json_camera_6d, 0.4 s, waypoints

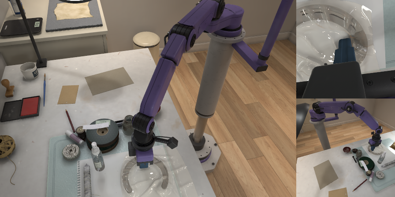R -15 220 783, -1 71 70, -12 -70 71, 0. Camera 1486, 1 -71 -70
{"arm": {"position": [-0.015, 0.220, 0.783], "rotation": [-0.993, 0.077, -0.089, -0.117, -0.697, 0.708], "gripper": 0.000}}

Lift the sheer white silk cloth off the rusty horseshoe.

{"arm": {"position": [-0.019, 0.198, 0.804], "rotation": [-0.993, 0.077, -0.088, -0.117, -0.696, 0.708], "gripper": 0.000}}
